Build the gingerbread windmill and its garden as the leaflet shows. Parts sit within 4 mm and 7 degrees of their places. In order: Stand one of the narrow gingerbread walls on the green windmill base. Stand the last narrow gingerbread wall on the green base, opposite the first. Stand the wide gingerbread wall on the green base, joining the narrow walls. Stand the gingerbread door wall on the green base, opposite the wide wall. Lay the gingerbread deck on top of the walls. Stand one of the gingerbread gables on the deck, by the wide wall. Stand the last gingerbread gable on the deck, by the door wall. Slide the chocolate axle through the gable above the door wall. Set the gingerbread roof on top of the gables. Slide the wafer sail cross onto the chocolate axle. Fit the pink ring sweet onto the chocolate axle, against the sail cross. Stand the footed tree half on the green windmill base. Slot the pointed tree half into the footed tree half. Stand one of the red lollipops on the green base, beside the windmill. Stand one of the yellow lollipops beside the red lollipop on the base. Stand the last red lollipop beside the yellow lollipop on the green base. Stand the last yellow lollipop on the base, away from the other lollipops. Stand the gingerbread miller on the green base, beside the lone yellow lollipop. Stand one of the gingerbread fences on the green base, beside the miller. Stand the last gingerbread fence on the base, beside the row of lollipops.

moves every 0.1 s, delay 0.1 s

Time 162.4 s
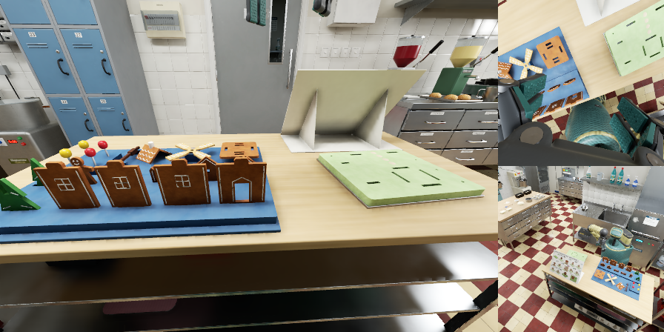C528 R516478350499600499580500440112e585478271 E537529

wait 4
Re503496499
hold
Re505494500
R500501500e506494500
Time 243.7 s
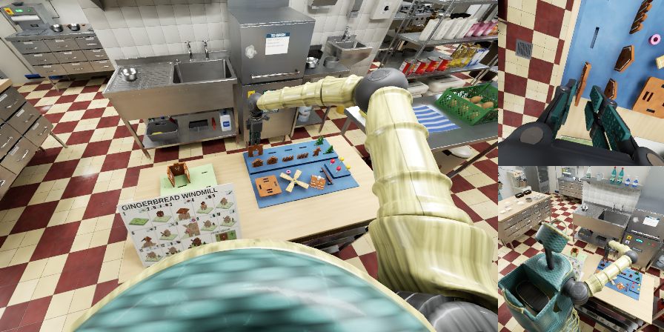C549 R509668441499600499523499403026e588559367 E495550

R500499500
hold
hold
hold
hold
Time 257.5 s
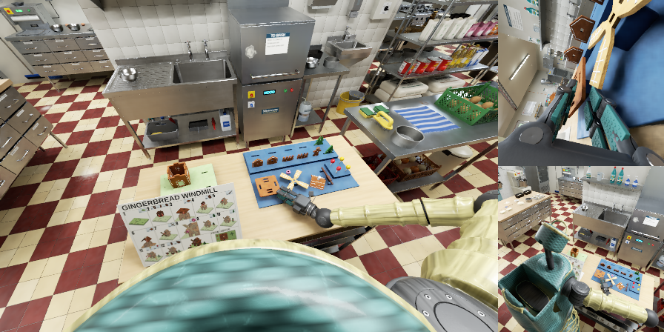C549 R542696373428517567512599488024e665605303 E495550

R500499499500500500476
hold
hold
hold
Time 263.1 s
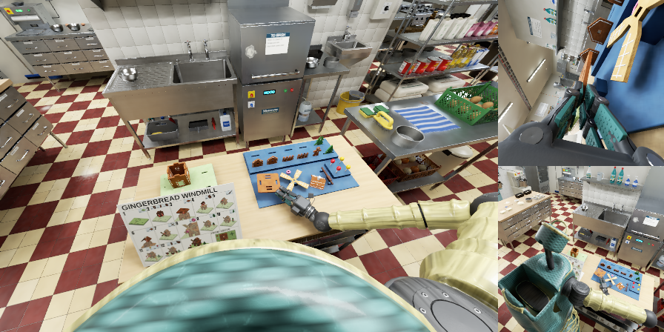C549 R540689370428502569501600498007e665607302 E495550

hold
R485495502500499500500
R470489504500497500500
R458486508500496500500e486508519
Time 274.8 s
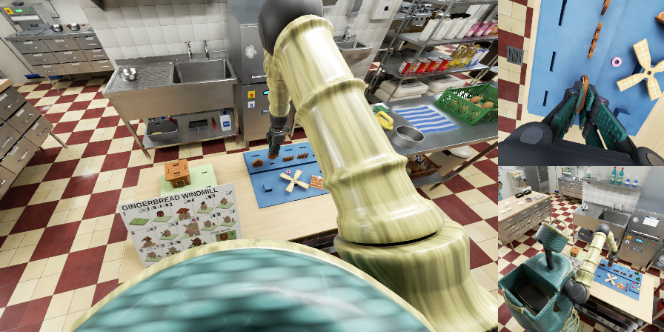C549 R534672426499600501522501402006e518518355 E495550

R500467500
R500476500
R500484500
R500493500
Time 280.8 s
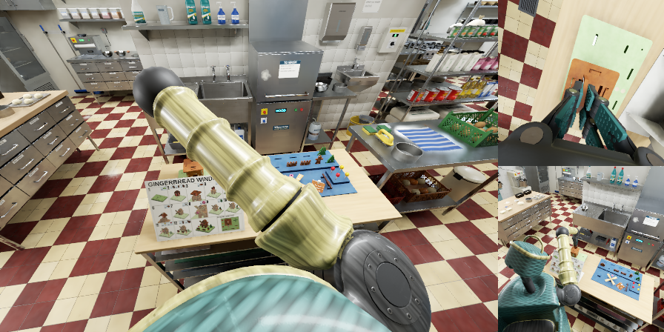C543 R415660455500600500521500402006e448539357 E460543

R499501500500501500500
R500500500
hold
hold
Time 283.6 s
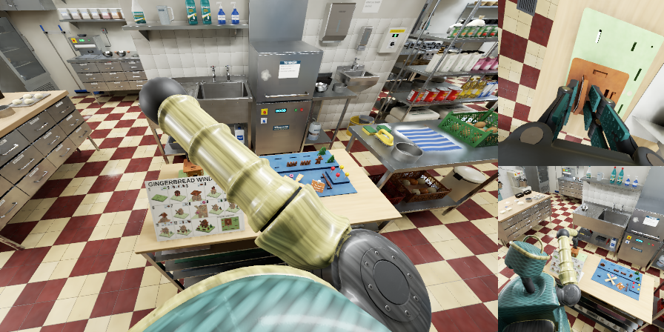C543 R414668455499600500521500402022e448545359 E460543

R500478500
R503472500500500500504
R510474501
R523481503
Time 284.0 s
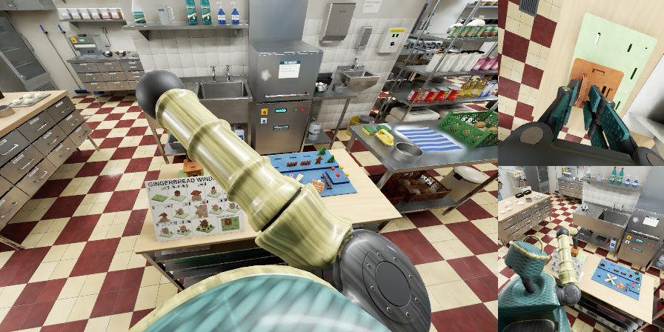C543 R415660455499600500521500402025e449540358 E460543

R539490506
R550498507e516484508
R554503507
R553506506
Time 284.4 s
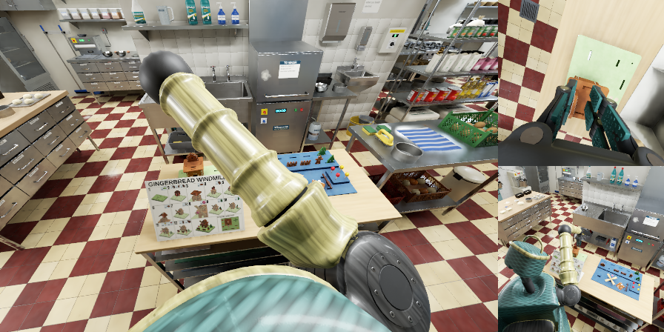C543 R430655458499600500521500402026e454532359 E460543

R553508505500502499500
R553509504
R554509503500502500500
R554510502500502500500
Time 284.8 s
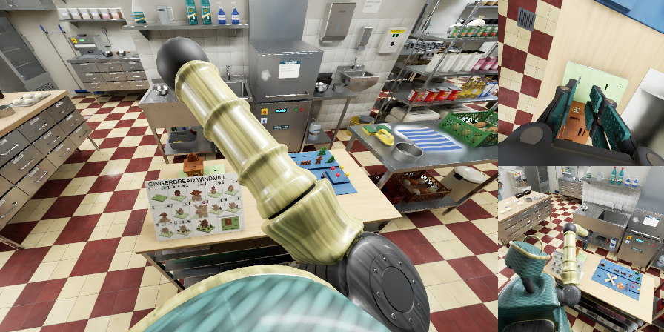C543 R454659460499600500519500402026e464527365 E460543

R553511502500502500500
R552513501500502500500
R552514499500502499500
R552514499500502499500
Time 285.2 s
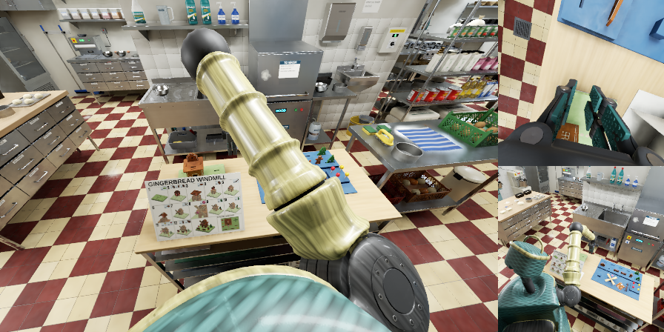C543 R478664461499600500516500401026e476524373 E460543

R552515499500502500500
R552516499500502500500
R551517501500502500500
R548517502
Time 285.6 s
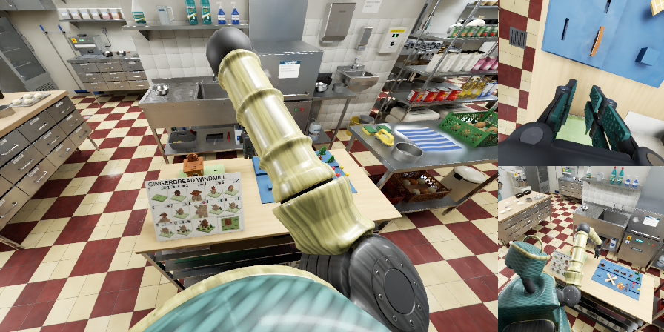C543 R501671460499600500513500401026e489525380 E460543

R544516502
R536512502
R526508502
R515505501
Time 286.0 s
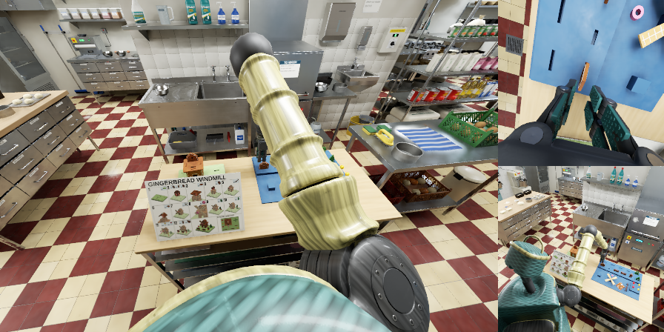C543 R520678461499600500512500401026e502528386 E460543

R506502500
hold
hold
hold
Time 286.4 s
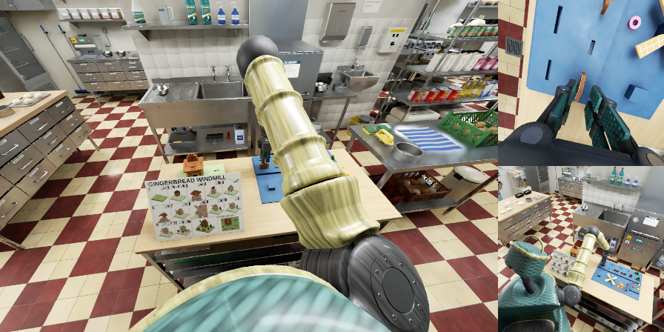C543 R525680462499600500512500401026e505529388 E460543

hold
hold
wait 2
R499507500
R498515500
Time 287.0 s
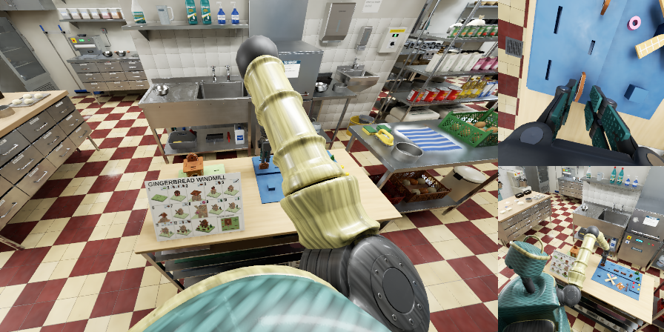C543 R524680462499600500512500401026e505529388 E460543

R499519500500501499500
R499518500
R499514499501500500500
R500510499e498509503
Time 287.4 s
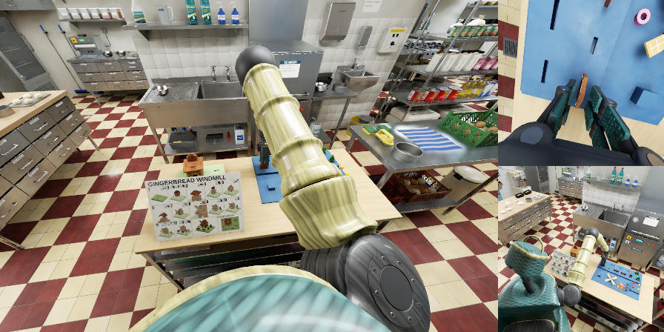C543 R524688462500600500511500401026e504535389 E460543

R500505499e496506501
Re499502500
hold
R500499500500500500474
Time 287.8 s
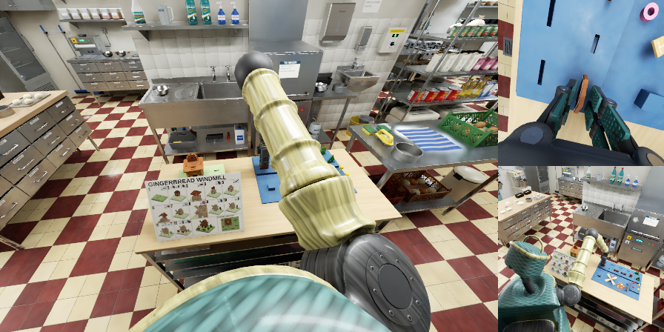C543 R524691462500600501511501401026e503538390 E460543

hold
hold
hold
hold
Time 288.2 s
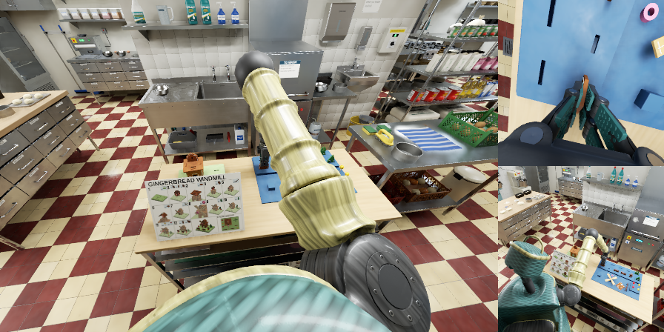C543 R524691462500600501511501401007e503538390 E460543

hold
R499498499
R499492499
R500485500
R500482499
R500483499
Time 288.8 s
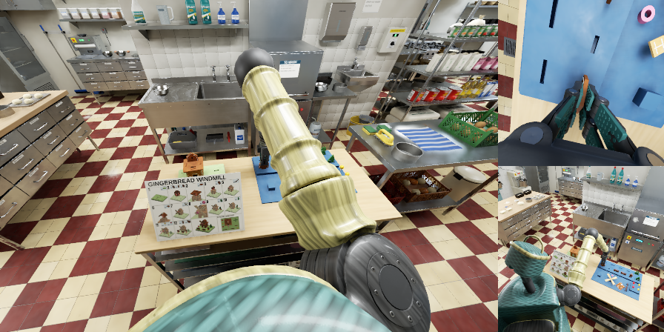C543 R524688462500600501511501401006e503535389 E460543

R500489499
hold
hold
hold
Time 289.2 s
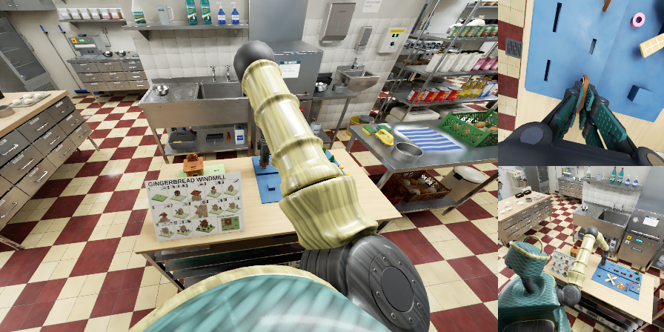C543 R524683462500600501511501401006e503532388 E460543

R485494496
R469489492500499500500
R457485490
R451485488500499499500
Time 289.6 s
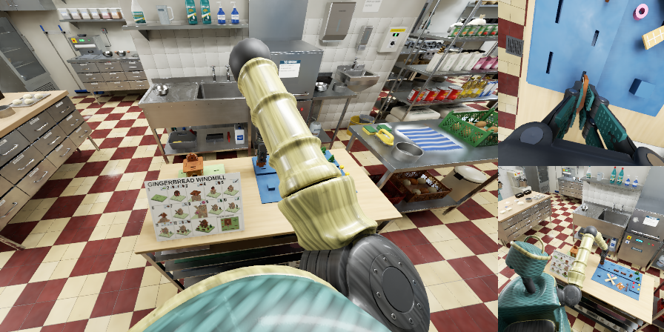C543 R517681461499600501512501401006e498530385 E460543

R449485488500498500500
R450486489
R450486490500499500500
R449486490500499500500
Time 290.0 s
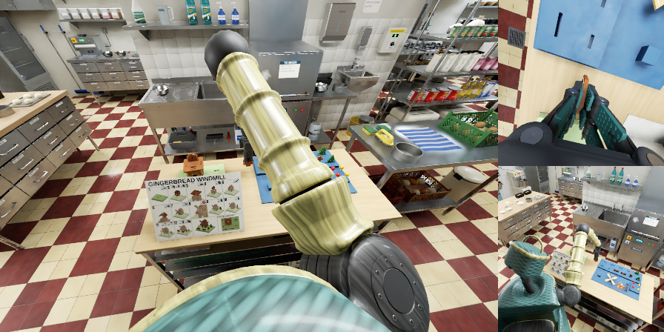C543 R496675456500600501514501401006e485525378 E460543

R448486489500498500500
R449485490
R450485491500499500500
R450485491499499500500
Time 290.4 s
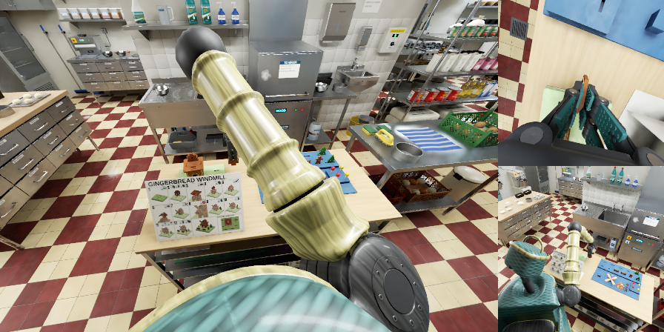C543 R473668452500600501516501401006e471523369 E460543

R449486490499498501500
R449485490
R449485491500499500500
R449487491
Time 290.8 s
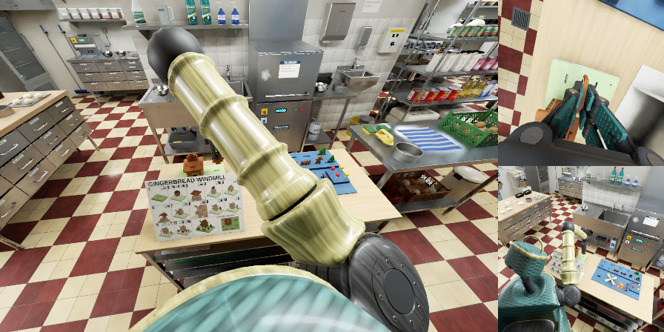C543 R451662448500600500518500402006e460522359 E460543

R450492491500499500500
R452497491500498501500
R459501492
R467504494
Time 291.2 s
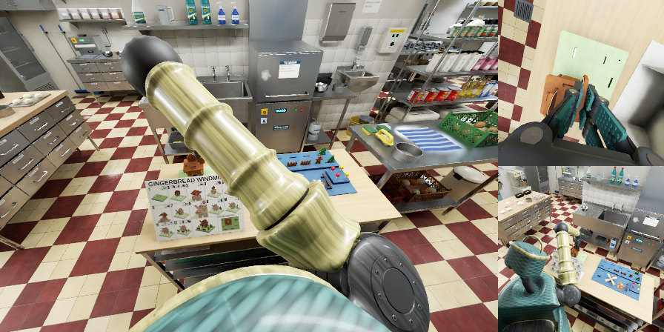C543 R429658444500600500520500402006e450526352 E460543

R478505495
R487505497
R493502499
hold
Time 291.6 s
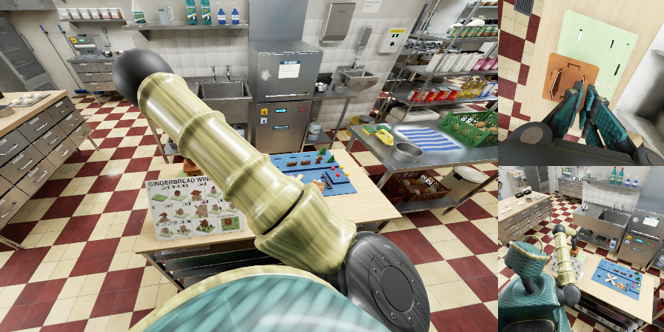C543 R418660442499600500520500402006e446530350 E460543

hold
hold
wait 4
R501502500501499499500
R501504500
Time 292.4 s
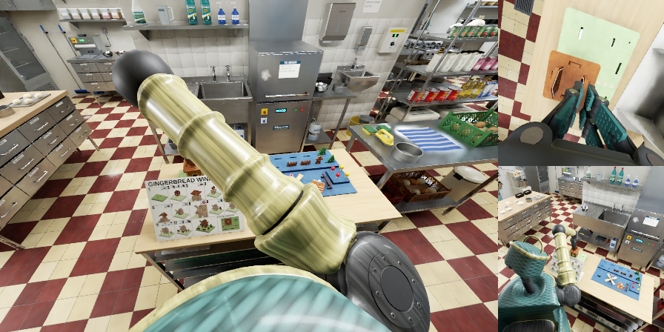C543 R417660442499600500520500402006e446530350 E460543

R500506500
R500506500
R501507499
R500509499
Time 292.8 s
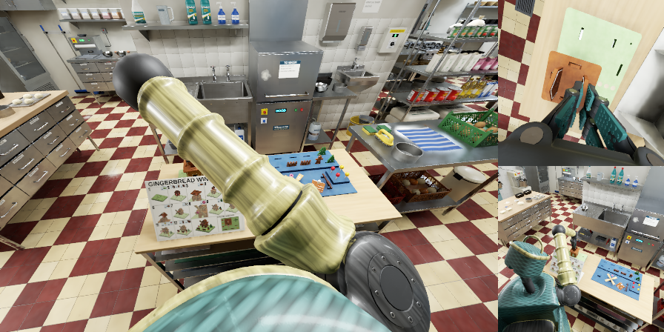C543 R418663442500600501521501402006e445532350 E460543

R500511499
R500510499
R500505499
R500503499
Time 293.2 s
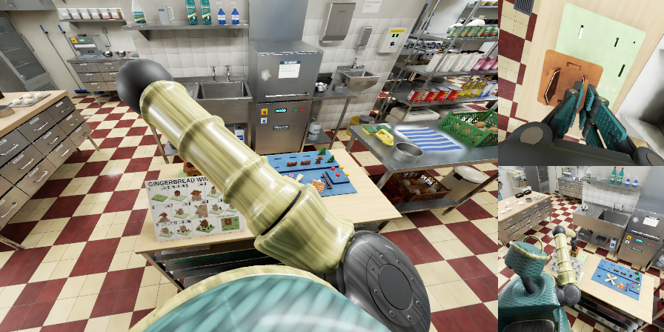C543 R418667442500600501521501402006e445534351 E460543

hold
hold
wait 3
R500503500500500500515
hold
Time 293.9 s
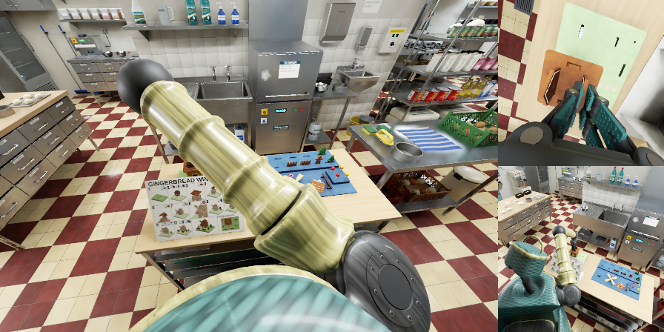C542 R417667442500600501521501402006e445534351 E460543

hold
hold
R500492499
R500481499
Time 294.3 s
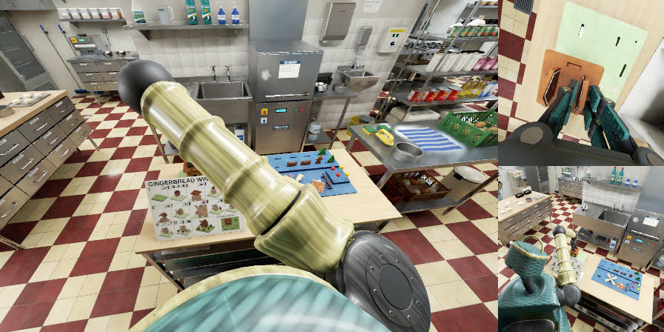C543 R418668442500600501521501402022e445535351 E460543

R500470499500500500510e499483491
R500463499
R499462499
R500463500
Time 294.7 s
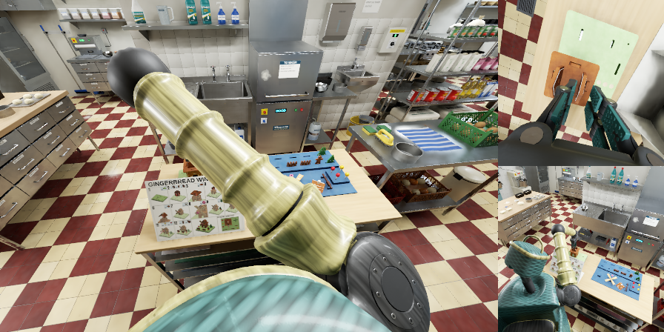C543 R417656442499600501521501402032e445528347 E460543

R500469500499500500500
R500478500
R500487500
R499495500
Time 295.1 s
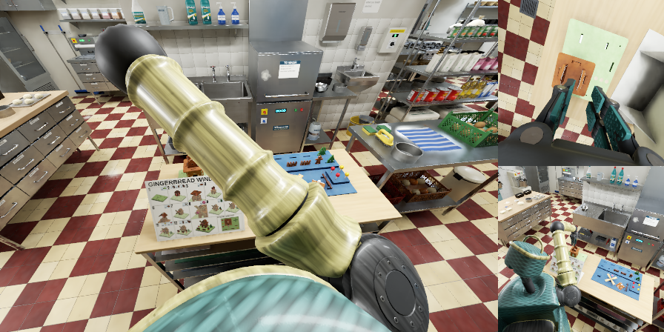C543 R417643442499600501521501402032e447520344 E460543

hold
R500500500
hold
hold
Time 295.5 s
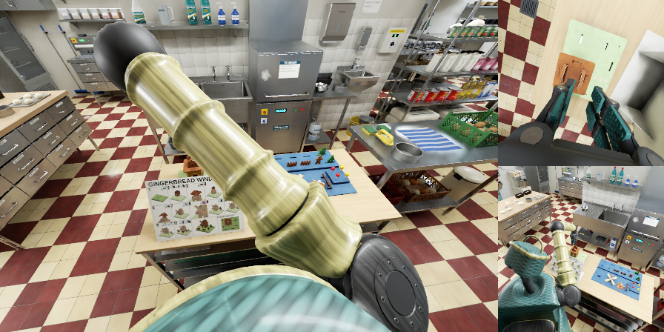C543 R417642442499600500521500402032e447519344 E460543

hold
B506500495
B517500487
B528499478
R499504503 B538499470
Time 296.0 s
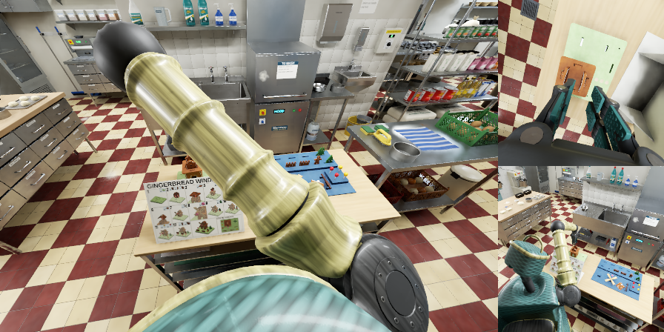C542 R417641443499600501521501402032e446519345 E460543

R501502503 B545499466
B549498463
B550498461
R501500500 B548498464
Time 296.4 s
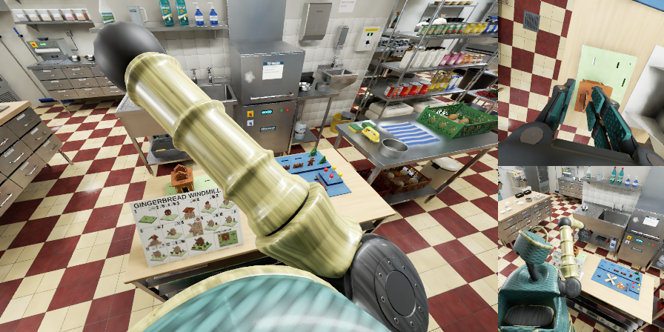C543 R418641442499600500521501402032e447519344 E460543

B543499468
B535499474
B524499481
R500497496 B512500491
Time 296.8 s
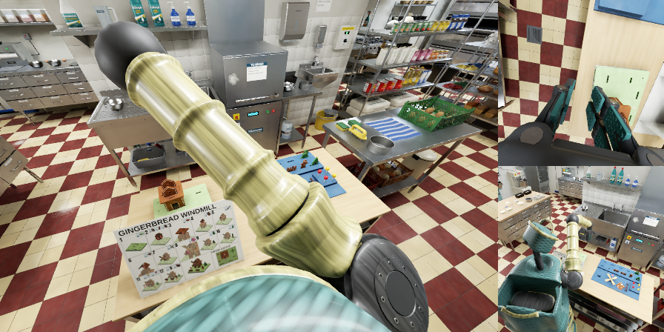C543 R418642442499600500521500402032e448519343 E460543

B503500493
B500500482
R502499500 B500500466
B500500452
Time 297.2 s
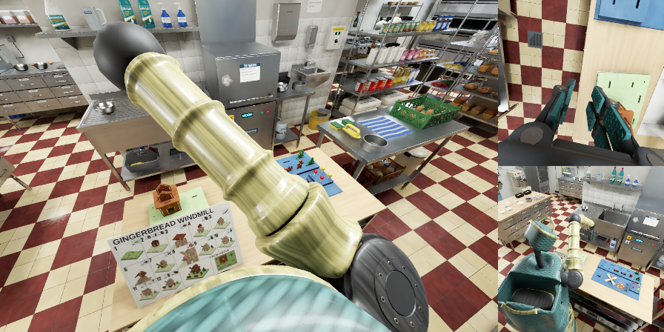C542 R417641442500600501521501402032e447520345 E460543

R504501503 B499500441
B499500434
B499500432
R500498498 B500500434
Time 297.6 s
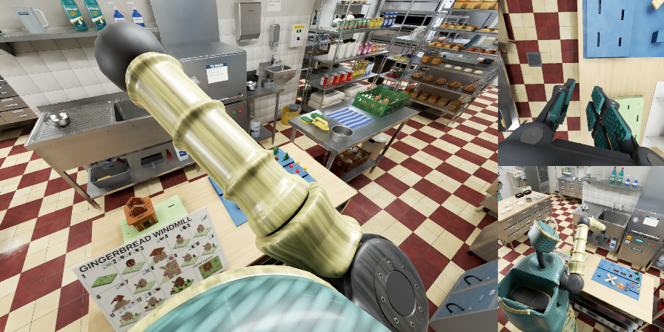C543 R418642442499600500521500402032e447519344 E460543

B500500439
B500500449
R499500499 B500500462
B500500477
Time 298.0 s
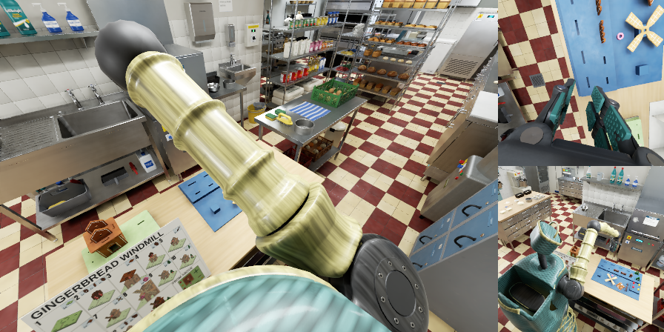C543 R418642442499600500521500402032e447519344 E460543

R497499498
R496500498
R497500499
hold
